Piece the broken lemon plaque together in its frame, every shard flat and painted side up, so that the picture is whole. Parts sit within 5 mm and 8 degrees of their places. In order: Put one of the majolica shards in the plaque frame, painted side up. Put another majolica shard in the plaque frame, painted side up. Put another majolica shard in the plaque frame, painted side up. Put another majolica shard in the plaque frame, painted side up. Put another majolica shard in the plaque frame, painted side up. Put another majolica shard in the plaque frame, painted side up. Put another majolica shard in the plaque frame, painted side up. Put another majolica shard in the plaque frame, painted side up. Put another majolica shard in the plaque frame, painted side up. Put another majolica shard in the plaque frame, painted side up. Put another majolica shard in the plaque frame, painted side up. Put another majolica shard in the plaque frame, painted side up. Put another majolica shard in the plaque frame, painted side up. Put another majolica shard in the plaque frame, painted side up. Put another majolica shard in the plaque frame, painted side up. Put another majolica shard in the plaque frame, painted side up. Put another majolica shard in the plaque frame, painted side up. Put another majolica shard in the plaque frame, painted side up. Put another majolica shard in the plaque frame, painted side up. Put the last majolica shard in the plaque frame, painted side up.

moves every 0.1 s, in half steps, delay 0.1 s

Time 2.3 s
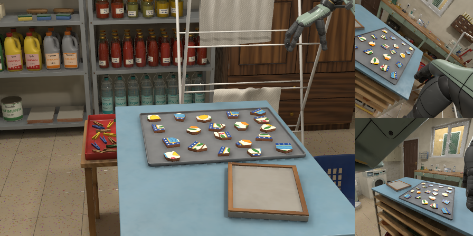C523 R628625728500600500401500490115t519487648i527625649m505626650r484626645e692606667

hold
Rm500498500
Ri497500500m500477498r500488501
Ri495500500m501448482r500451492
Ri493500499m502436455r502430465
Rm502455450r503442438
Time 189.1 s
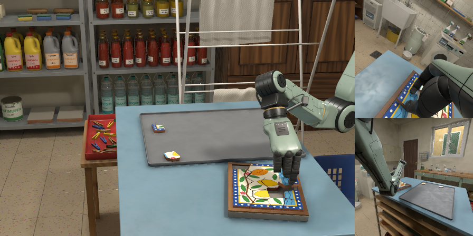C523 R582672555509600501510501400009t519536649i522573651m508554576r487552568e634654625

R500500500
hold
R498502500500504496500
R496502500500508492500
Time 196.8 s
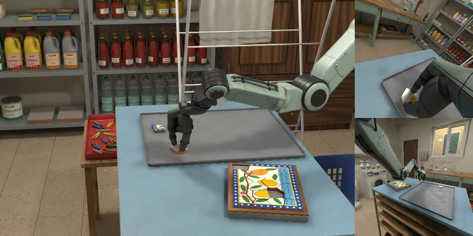C523 R506670605493600496440499580014t519531649i520577650m508552577r487550569e608635620

R563494446500432500500
R568498438498422498500
R576500432498414498500
R582500428498410498500
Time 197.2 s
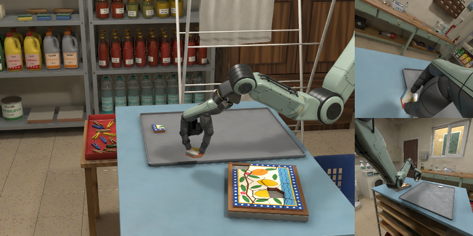C523 R520669593496600493408499539015t519531649i520577650m508554576r486552568e622647624

R582500426498410498500
R582500424498408498500
R582500424498408498500
R580500426498410498500
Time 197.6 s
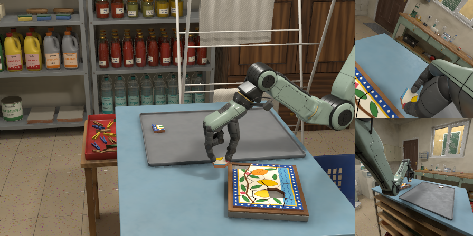C523 R538669577502600493404500472015t519531649i520577650m508554576r486552568e632654629

R580500426498408498500
R582500424498408496500
R582500424498410496500
R574504432498418496500
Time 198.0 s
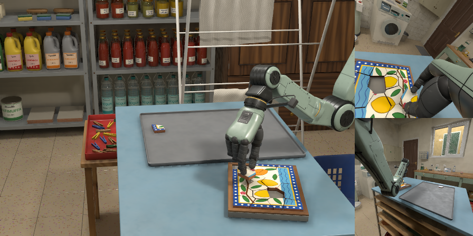C523 R557669561506600496444500417015t519531649i520577650m508554576r486552568e632653627

R561508444500432496500
R545512459500450496500
R527514473498470498500
R514510488498486498500
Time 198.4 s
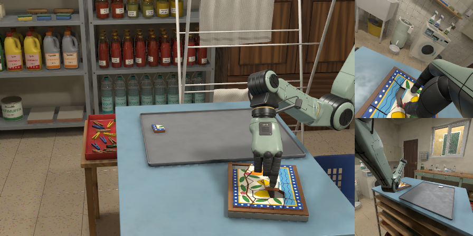C523 R570670549508600501493501400015t519531649i520577650m508554576r486552568e628650621

hold
R500500500
hold
hold
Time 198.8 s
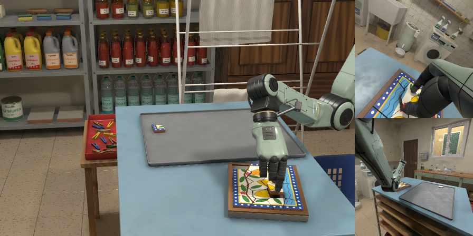C523 R572672547508600500499500400015t519531649i520577650m508554576r486552568e628650620

R498500500500500496500
R498502498500498490500
R498504498
R498504500
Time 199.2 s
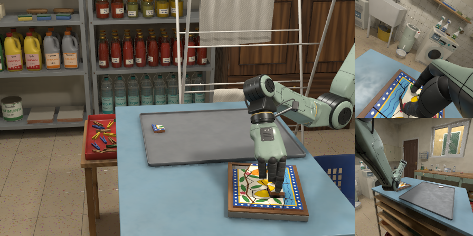C523 R572672547513599500500500400015t519531649i520577650m508554576r486552568e627649620

R500506500
R502508500
R502510500
R500510500
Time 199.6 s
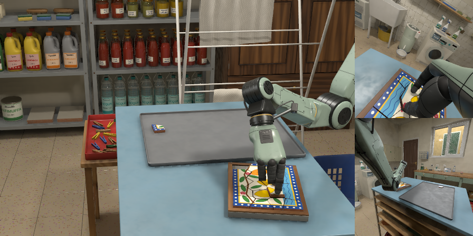C523 R572674547513599500500500400015t519531649i520577650m508554576r486552568e627649620

R500510500
R500508502
R500504502
hold
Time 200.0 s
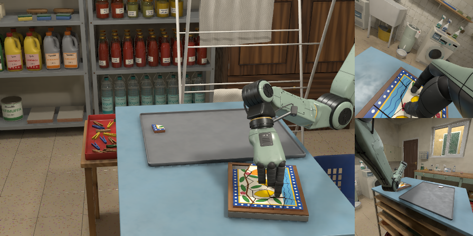C523 R572676547513599500500500400015t519531649i520577650m508554576r486552568e627649621

hold
Rt502519495i503481495
Rt501513497i502489497m500498503r501498504
Rt500504499i500499499m500499505r500499506
Rt500500499i499504499m500499508r500497510
Rt500499499i499504499r500499507
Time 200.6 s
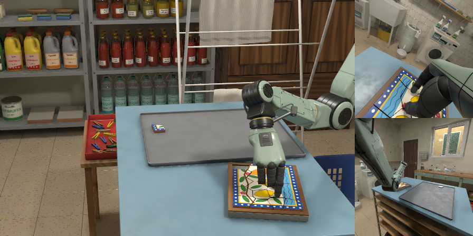C523 R572676547513599500500500400014t519532649i521578650m508552579r486550571e627649621

Ri499503500r500499505
R500496500t500499500i500501500m500500503
R500484500
R498474504500502500500t500501500i500498500m500500505r500499501
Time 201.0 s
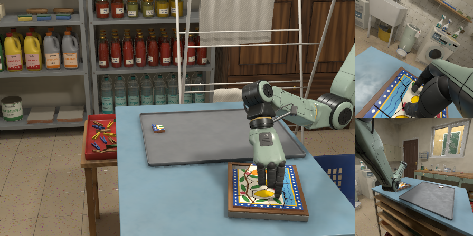C523 R572675547513599500500500400017t519531648i520582650m508552585r486549579e627649621

R490472514500504500500t500504500i500496500m500500503r500499500
R479478531500508500500t500500501i499500500
R461488553500516498500t500501500i500498500
R444498575500524500500t500499500i500501500
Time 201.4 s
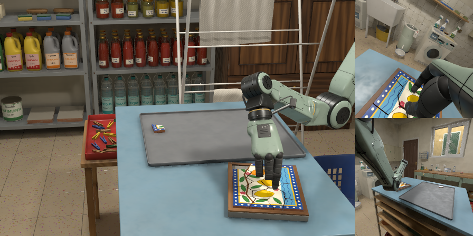C523 R570670550513599500496500400014t519533648i520580650m508552589r486548579e626648621

R430500596500530500500r500500501
R425500608500534500500
R423500610502534502500
R423502608502534502500
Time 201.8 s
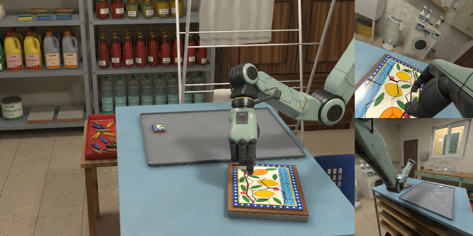C523 R555670570513599496475500403015t519532648i520580650m508552589r486548580e623650631

R423500608502534502500i500499500
R421500610502534502500
R421500610502534502500
R421500610502534502500
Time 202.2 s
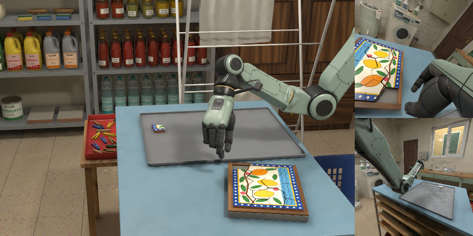C523 R537670593511599494450500413015t519532648i520580650m508552589r486548580e619649640

R421500608502534502500
R421500608502534502500
R421498608504534504500
R421498608504534504500
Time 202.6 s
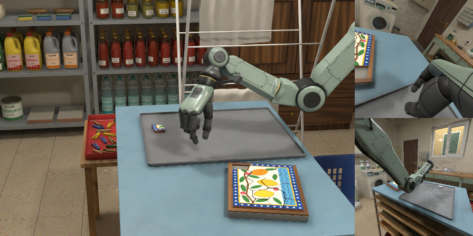C523 R520670617509599491430500429015t519532648i520580650m508552589r486548580e612645649

R423500608502534502500
R421500608502534502500
R421500608504534504500
R425502604504532504500
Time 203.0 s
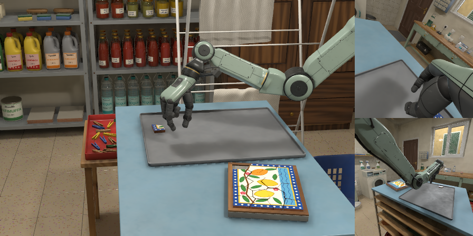C523 R502670641506599491414501449015t519532648i520580650m508552589r486548580e604637658

R434510590502530502500
R448514569502524502500
R465516545502516504500
R481514523502508504500
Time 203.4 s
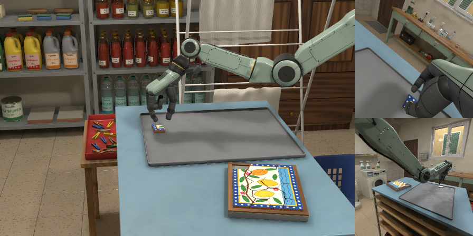C523 R488672661504599490405501469015t519532648i520580650m508552589r486548580e596628665

R492508506
hold
hold
hold
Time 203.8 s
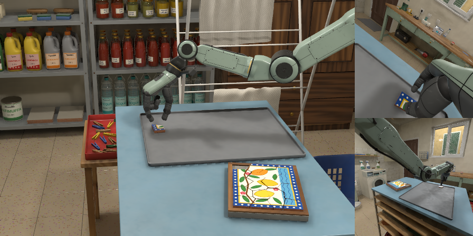C523 R485674664503600491404500472015t519532648i520580650m508552589r486548580e595626666

hold
R500508500500502500500
R500518500
R502524500
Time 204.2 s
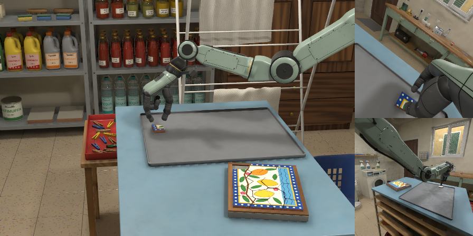C523 R485675664502600491404500473015t519532648i520580650m508552589r486548580e595627666

R500522500502500502500
R500518500
R500514500t500501500i500499500
R500508500t500505500i500495500
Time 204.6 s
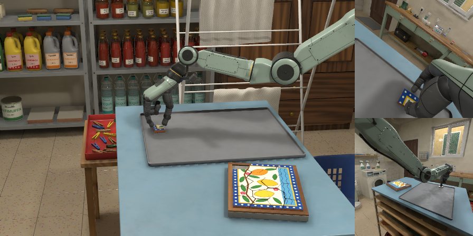C523 R485679664502600492404500473015t519532648i520580650m508552589r486548580e596628666

R502504500
R502502500t500504500i500495500
R500502500t500504500i500495500
R500504500t500504500i501495500
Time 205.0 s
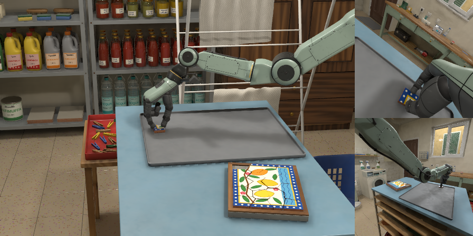C523 R485680664501600492404499473008t519536649i521575650m508552589r486548580e596628666

Rt500504500i501494500
Ri501495499r500500499
Rt501510497i502489496m500500497r500501497
Rt502516494i503483493m500500496r501500496
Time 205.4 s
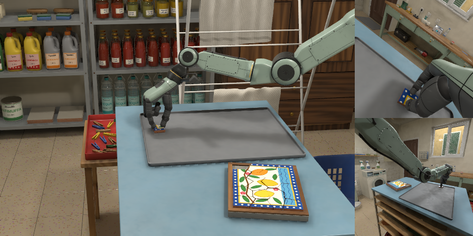C523 R485680664501600492404499473005t519538649i521572651m508552589r486548580e596628666

Rt502518494i503482493r500500496
Rm500500496r500500497
R500498500m500500496r500500497
R500486500m500500496r500500497e500484500
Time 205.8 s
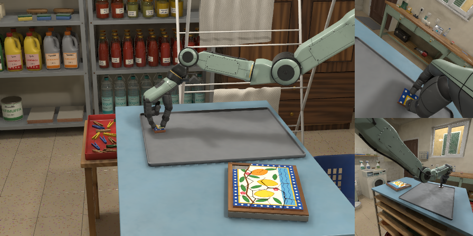C523 R485680664501600492404499473006t519537649i522572650m508552585r486548575e596628666

R500470500m500500496r500501497e500468500
R500458500m500500496r500501497e500460500
R502452500e500460500
R500448500m500501497r500501497e500460500
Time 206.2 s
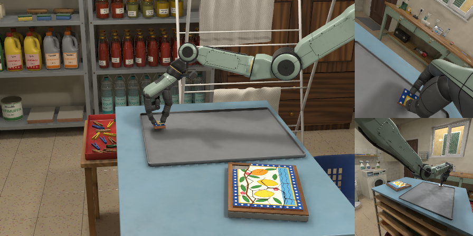C523 R485675664502600492404499473006t519537649i522572650m508552579r486549571e596622666

R500458500e500460500
R500460500e500460500
R500462500m500501499r500502499e500460500
R500460500e500460500
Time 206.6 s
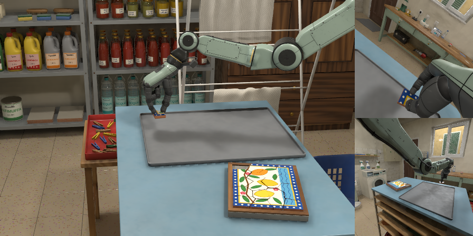C523 R485665664502600492404499473006t519537649i522572650m508553576r486550568e596614666

R500462500e500460500
R500460500e500460500
R500460500e500460500
R500458500e500460500
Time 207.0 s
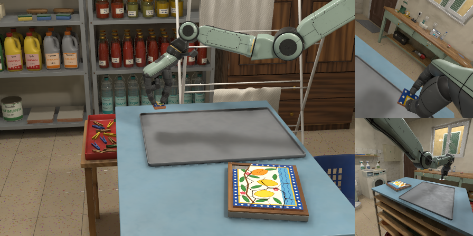C523 R485656664502600492404499473007t519537649i522572650m508554576r486552568e596605666

R500460500e500460500
R500460500e500460500
R500460500e500460500
R500460500e500460500
